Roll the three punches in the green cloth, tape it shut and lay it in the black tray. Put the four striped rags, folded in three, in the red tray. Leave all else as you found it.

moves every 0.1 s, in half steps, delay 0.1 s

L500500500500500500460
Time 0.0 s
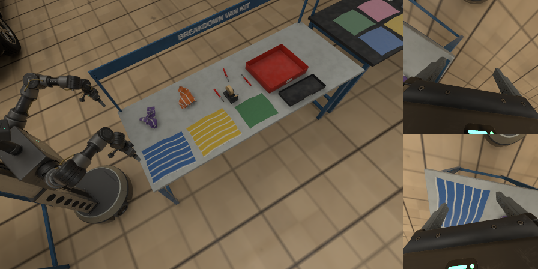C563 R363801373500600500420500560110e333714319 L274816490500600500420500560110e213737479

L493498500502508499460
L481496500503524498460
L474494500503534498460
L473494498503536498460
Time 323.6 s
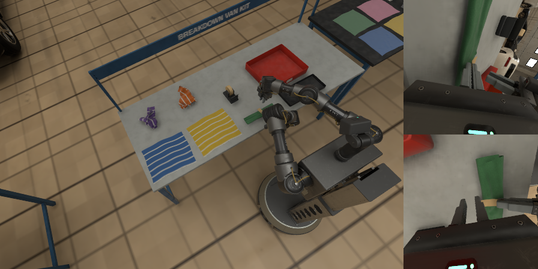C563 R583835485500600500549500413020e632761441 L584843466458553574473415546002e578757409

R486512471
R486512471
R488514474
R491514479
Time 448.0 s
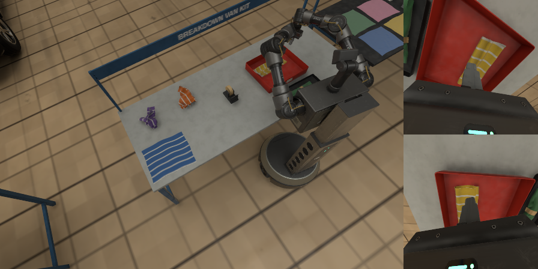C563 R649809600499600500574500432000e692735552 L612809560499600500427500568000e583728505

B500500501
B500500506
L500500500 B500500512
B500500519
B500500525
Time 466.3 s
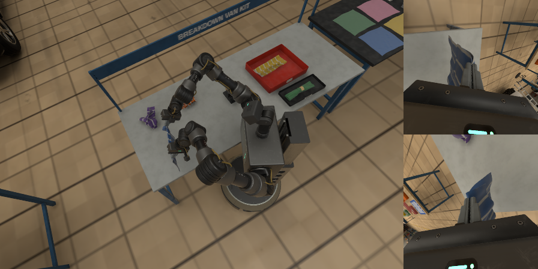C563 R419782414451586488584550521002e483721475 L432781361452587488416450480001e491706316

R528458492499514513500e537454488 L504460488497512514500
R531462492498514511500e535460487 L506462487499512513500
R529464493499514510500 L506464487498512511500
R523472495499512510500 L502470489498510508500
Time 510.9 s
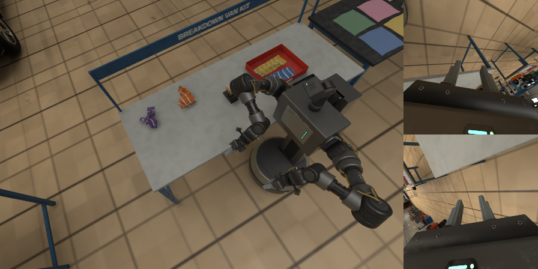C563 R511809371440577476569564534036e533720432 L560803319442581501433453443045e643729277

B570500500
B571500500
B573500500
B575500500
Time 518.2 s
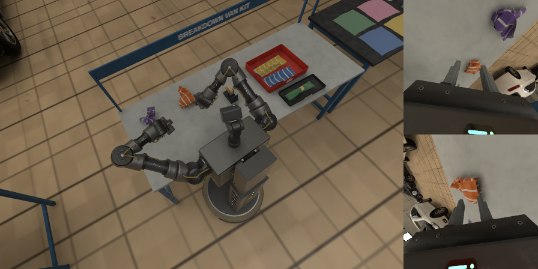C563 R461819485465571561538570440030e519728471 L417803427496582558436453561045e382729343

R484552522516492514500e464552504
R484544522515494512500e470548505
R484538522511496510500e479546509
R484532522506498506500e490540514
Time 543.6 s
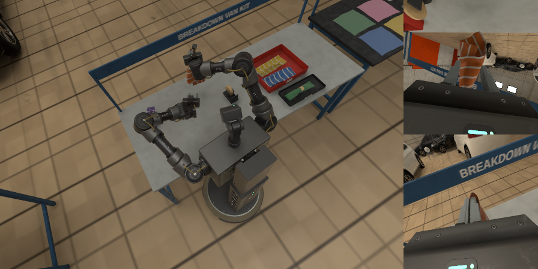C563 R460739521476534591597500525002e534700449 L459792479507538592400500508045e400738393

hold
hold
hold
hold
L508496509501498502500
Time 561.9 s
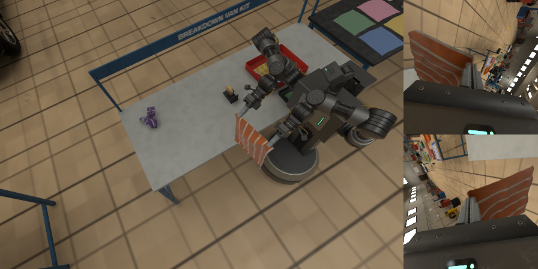C563 R528743399434557451545582534002e565702492 L560743355434557451454418467002e653694353

hold
B499500497
B500500491
B500500484
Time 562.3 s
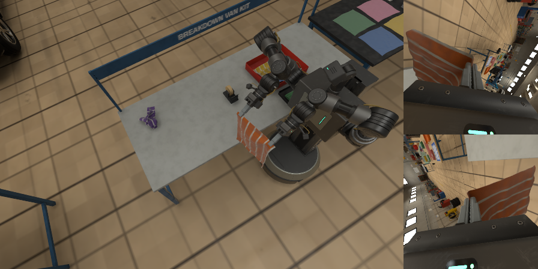C563 R529743400434557451545582534002e568702494 L561743356434557452453418467002e656694355

B500500478
L500498504 B500500471
R499500503 B500500464
B500500459
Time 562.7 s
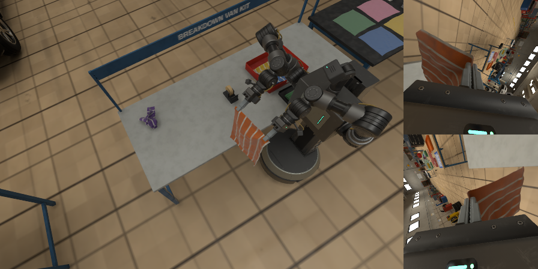C563 R526743411430557456548582531002e571702500 L555743365430557457451418470002e650694356

B500500454
B500500447
R501498502 L501498502 B500500442
B500500438
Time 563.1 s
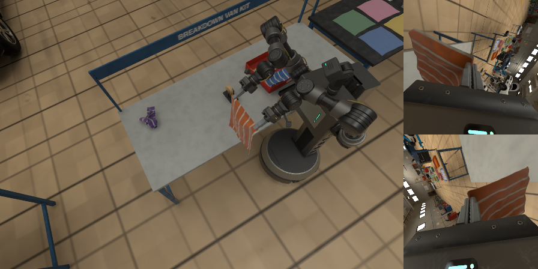C563 R522743432425557467552582524002e579702514 L544743383425557467447418477002e638694361

L499500503 B500500433
R501500502 B500500428
B500500425
B500500421
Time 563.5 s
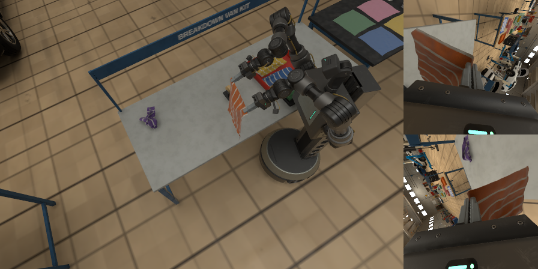C563 R523743463420557483555582513002e594703531 L534743410420557483444418488002e622694369

B500500419
B500500417
B500500415
B500500413
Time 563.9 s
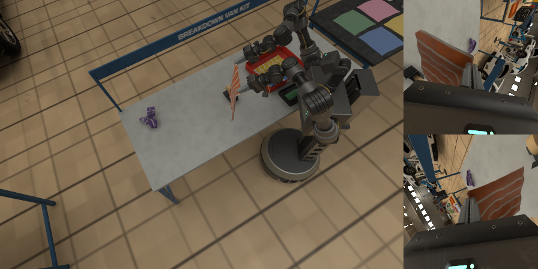C563 R531743499418557502557582499002e617703547 L530743445418557502443418502002e606694384

R503498501500502500500 B500500412
B500500413
L503498501 B500500414
R499500498 B500500413
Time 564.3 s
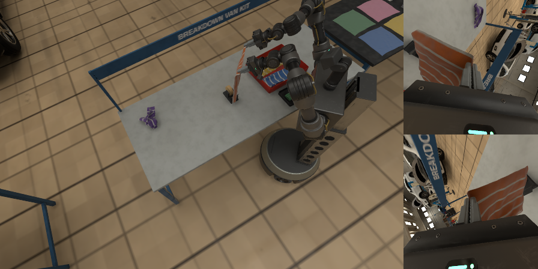C563 R550743534421557524555582484002e644702558 L534743482421557523445418516002e592694403

B500500415
B500500416
B500500419
B500500422
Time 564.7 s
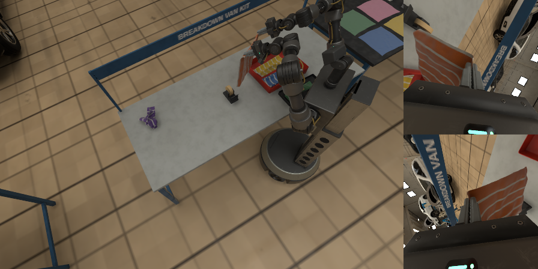C563 R575743562430557542549582471002e673702562 L548743515430557542451418529002e584694425

R501498497 B500500425
L499500498 B500500430
B500500434
R499500498 B500500439
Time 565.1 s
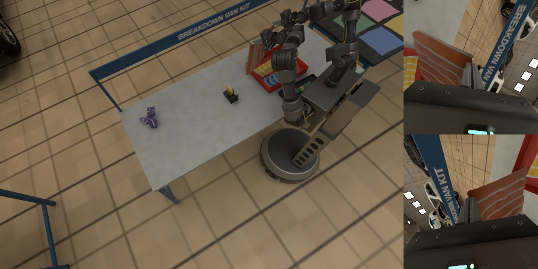C563 R603743580440557557542582461002e699702559 L565743541440557556458418539002e582694445

R499500498 B500500444
B500500449
B500500454
L499500498 B500500460
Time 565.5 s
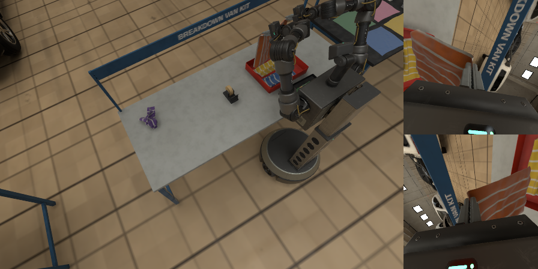C563 R625743590450557566535582455002e718702553 L582743557450557565465418546002e583694461

R497500499 B500500466
B500500473
B500500480
L496500498 B500500486
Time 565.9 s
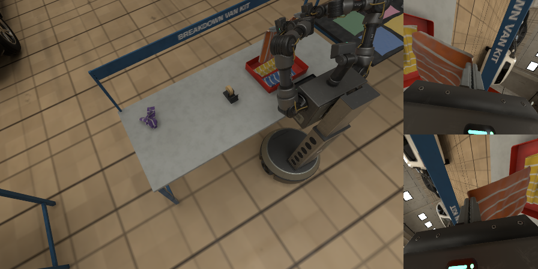C563 R639743594457557570531582452002e728702548 L593743565456557569470418549002e585694470

R497498499 B500500493
hold
R499500498500498500500 L499498498
hold
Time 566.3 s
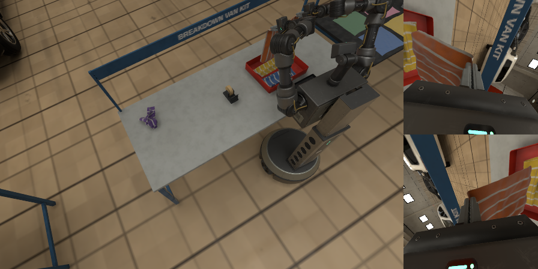C563 R641743594458557571530582452002e731702546 L595743566458557570471418549002e585694472

R502500499
hold
hold
hold
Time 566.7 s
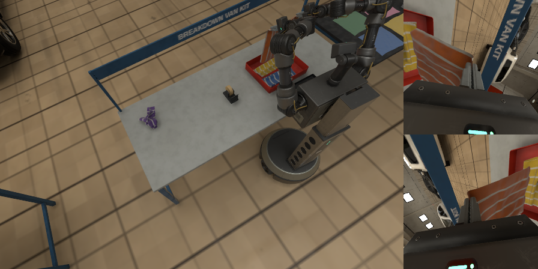C563 R641743594457557570530582452002e731703547 L595743566458557570471418549002e585694472

hold
hold
hold
hold
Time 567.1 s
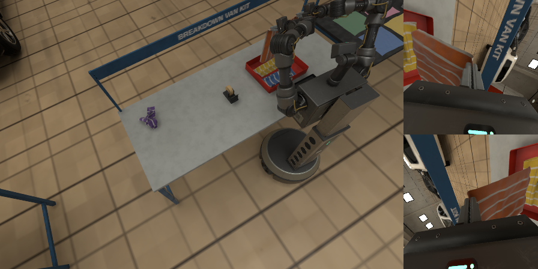C563 R641743594457557570530582452002e731702547 L595743566458557570471418549002e585694472

hold
R493502512497500499500 L492504510499500498500
R486506526494500499500 L486508523496498498500
R477514541493500497500 L476516537493498497500
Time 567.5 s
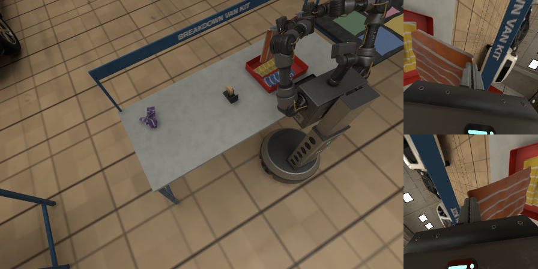C563 R641743595457558570530582451002e731703547 L594743567458558570470418549002e585694472

R470520550492500495500 L471520547493498497500
R470524550492498495500 L468524547492498495500
R472524544492498495500 L472524542492498495500
R479524537493498497500 L479526535492500495500
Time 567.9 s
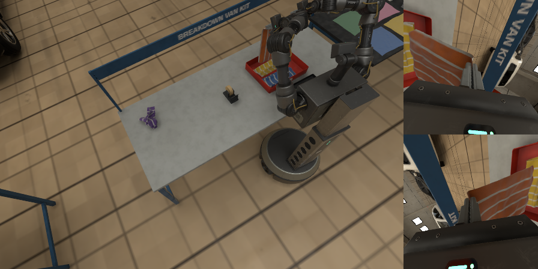C563 R634747605459563566533578447002e724706552 L588748576459563566466422553002e583699479

R483524530493500497500 L483528530495500496500
R487528525493500497500 L486530523495500496500
R489532519494500494500 L488532518492500495500
R489536516494500494500e479510509 L489536516492500495500e497514518
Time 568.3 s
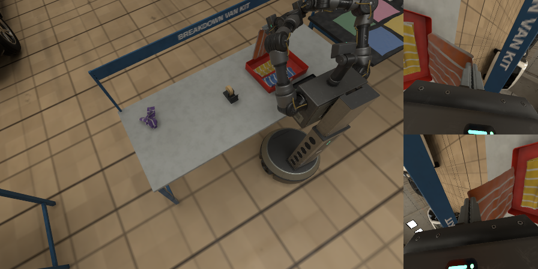C563 R631753612460567563536574443002e718710556 L584754582461567563464426557002e582703486

R493538514492500495500 L491538515492500495500
R493540512493500497500 L493540512492500495500
R495542510493500497500 L495542508492500495500
R497540507492500495500 L497542507492500495500
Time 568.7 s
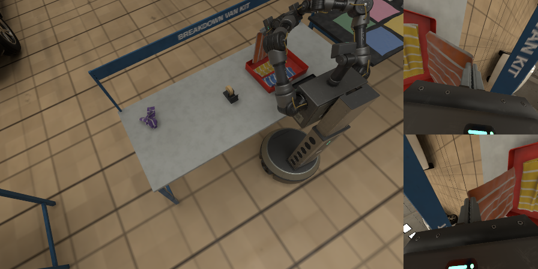C563 R629761614463571559538570440002e714713558 L583762585463572559462431561002e581707490

R502538499492500495500 L500538500492500495500
R511534481492500495500 L509534480492500495500
R519532464492500495500 L521532463492500495500
R526530455491500494500 L525530453492500495500
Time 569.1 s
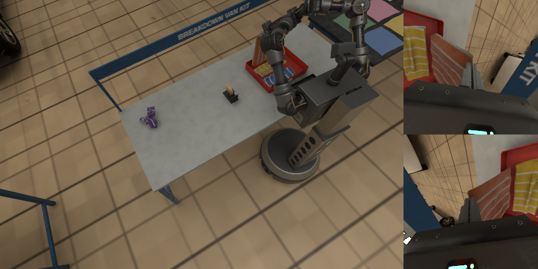C563 R630769613465576555540565436002e714716561 L583770584465576555459435564002e579710493

R526530455491500494500 L525530453491500494500
R522532457488500493500e512496497 L521532458488500493500e492496491
R519532464488500493500 L519534464488500493500
R519532466488500493500 L519532466488500493500
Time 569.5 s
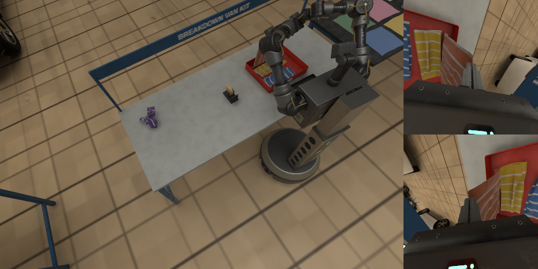C563 R635776604469581550543559432002e717716561 L588777574468581550457441568002e576709491

R518534469491500494500 L517534468488500493500
R517536470491500494500 L517534470488500493500
R513536472490500495500 L514536474491500494500
R513534475490500495500 L513536475491500494500
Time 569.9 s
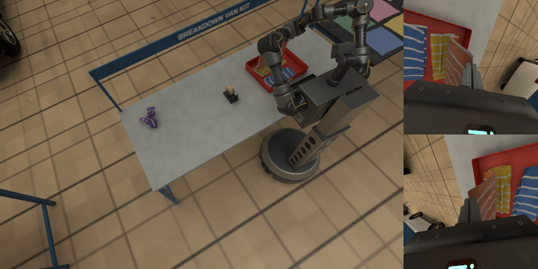C563 R639783597472585544546552428002e719717562 L592784568472586544454448572002e574710491

R514534477491500494500 L513534475491500494500
R512532478491500494500 L512532478491500497500
R512530478491500494500 L512532478491500497500
R511530481492500495500 L510530479492500495500
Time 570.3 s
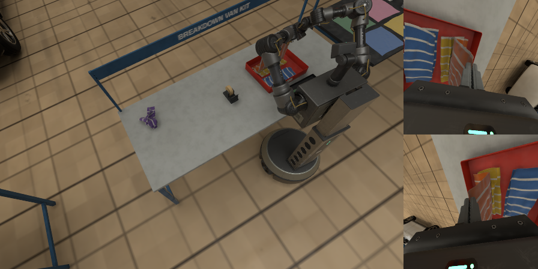C563 R641790593475589539547546425002e719719564 L595791563475589539453454575002e572713493

R511530484492500495500 L510528482494500494500
R507524486 L507522486495500496500
R505514490496500498500e499498498 L505516490496500498500
R503506493
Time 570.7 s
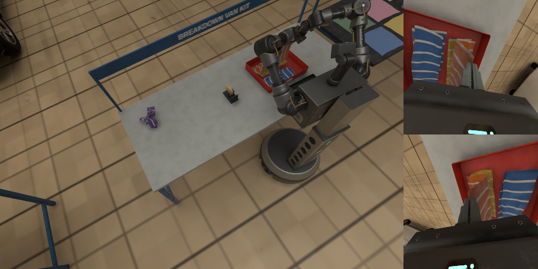C563 R643796589478591535549542423002e719721565 L597797560478591535451458577002e571715494

hold
R500500500 L500500500499500498500
L500500500
hold
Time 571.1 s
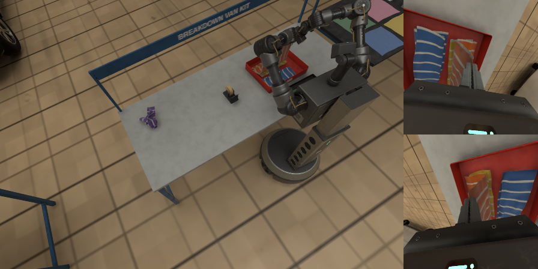C563 R644796589478591534549541423002e719721565 L597797559479591534451460577002e570716495

hold
hold
hold
hold
hold
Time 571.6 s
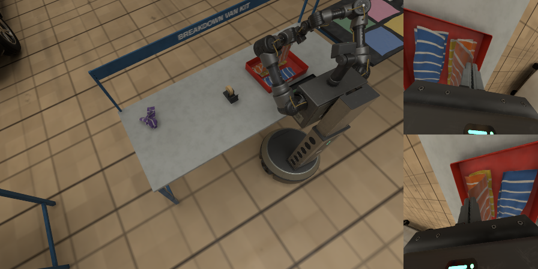C563 R644796589478591534549541423002e719721565 L597797559479591534451460577002e570716495

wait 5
R501504502499500498500 L499502503498500501500
R499508506498500497500 L497508507e507500503
R496514512496500498500 L493514512497500499500
R492520517496500498500 L489520516496500498500
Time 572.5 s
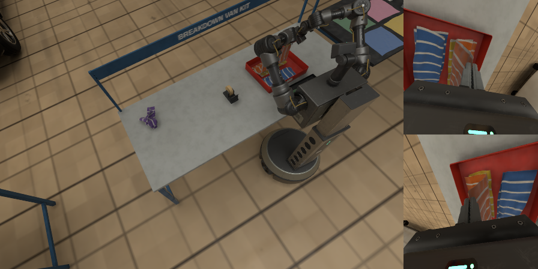C563 R643797589479592534549540423002e718721565 L597798560478592534451460578002e571716495

R488528522496500498500 L487526520495500496500
R484532527496500498500 L484530527495500496500
R483534530496502498500 L482532531496500498500
R483534532498500497500 L482536531496500498500
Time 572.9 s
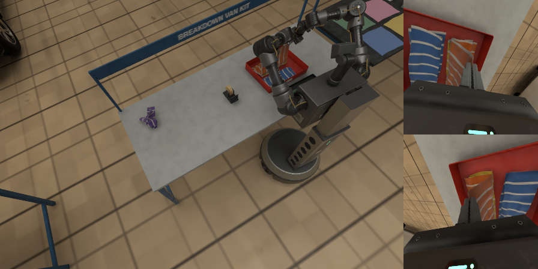C563 R641802594480593531550537421002e714725568 L594803564480593531451463579002e570720498

R483534532498500497500 L482534531
R483534532 L480534532499500498500
R481534534497500499500 L480532532499500498500
R479534535 L479532535
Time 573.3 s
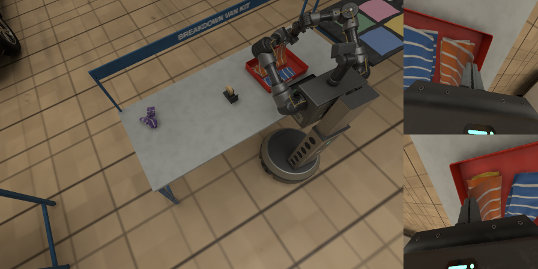C563 R637810601483594529550534420002e708731570 L590810571482594529450466580002e569726503

R479534535 L478532536497500499500
R479534535 L478532536
R480532532500500500500 L482532531
R486530526 L485532524e505520516
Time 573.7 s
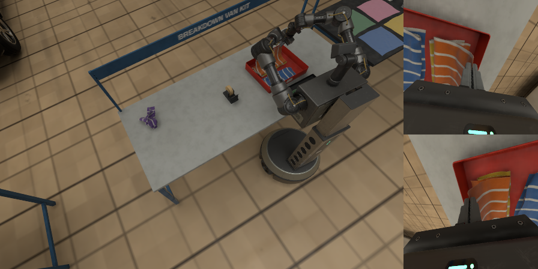C563 R633817608483594528550533420002e702737572 L586817579482595527450467580002e570733508

R491530515 L490528514
R496526505 L496526505
R500522500 L500520500503500501500
R502512499503500501500 L501512497
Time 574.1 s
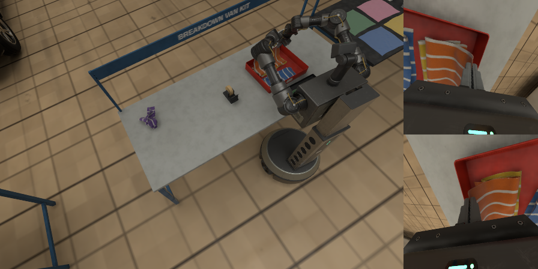C563 R630823612483595528551533420002e699742574 L584824582482594528450467580002e570737511

R502506496 L501506497501500502500
L501502497
hold
hold
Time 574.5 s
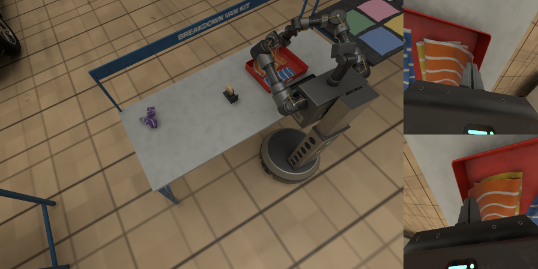C563 R631825611482594529550534421002e699743574 L584825582481594529450466580002e570738511

hold
R502502499501502502500 L499504498502502499500
R504506495502504503500 L501508497
R506514491504504502500e511500502 L502512496504502502500
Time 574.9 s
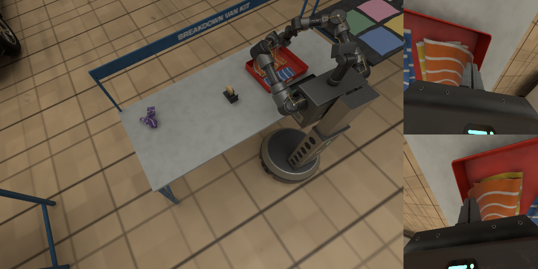C563 R631825611482594529549535420002e700743574 L584826582482594530451465580002e569738511

R507518488507504503500e511500502 L503514493507504503500
R509518485508504505500 L505518490508504505500
R511520484509504506500 L506518487509502506500
R511520484509502506500 L509520485509500506500
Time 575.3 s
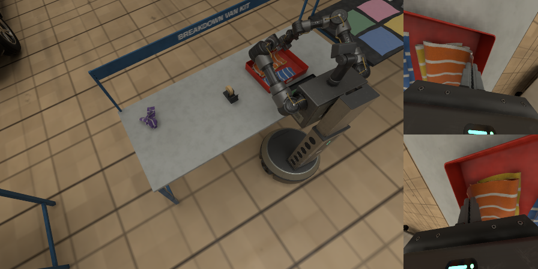C563 R632829608480592534546540421002e702744575 L584829580480592534453460579002e567739510

R512522482510500505500 L511520484510500505500
R512520482510500505500 L511520481510500505500
R513520480510500505500 L512520478509500506500
R513518480509500506500 L512520478509500506500
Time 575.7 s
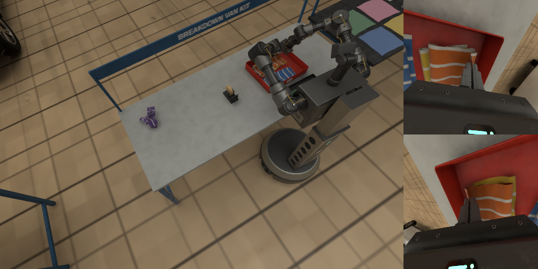C563 R635834605476588541544548424002e706746577 L587834577477588541455453576002e567741511

R515520479509500506500 L513518480509500506500
R513518480508500505500 L513516480509500506500
R511516481509500503500 L510516479509500506500
R511514481510500505500 L510516479510500505500e517502508
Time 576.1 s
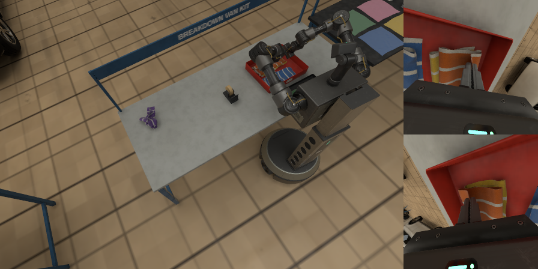C563 R637837600473584546542554427002e708748578 L590837572473584546457446573002e568742512

R513514480510500505500 L510514479510500505500
R514512481510500505500e496504500 L513512480509500506500
R511512481510500505500e493502500 L511510481509500506500
R509508485508500505500 L509508485509500506500
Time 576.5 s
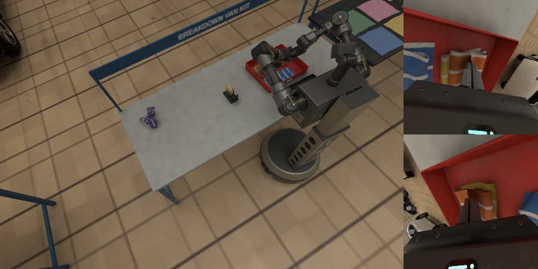C563 R640840596469579553540561431002e708750579 L592840568470580552460440569002e572743514

R507506488505500504500 L506506487508500505500
R504502495
hold
hold
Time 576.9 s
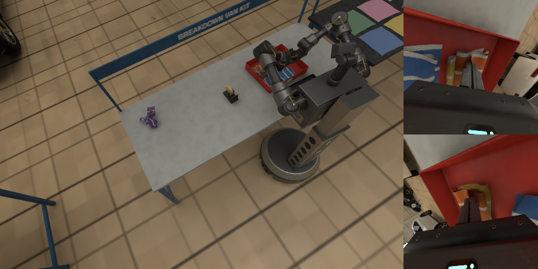C563 R641841594467577555538564433002e708751579 L593841566468577556461436566002e575744516

hold
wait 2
R502500499502500499518 L500500500500500500518
R502500499503500498500
R501500497 L499498498
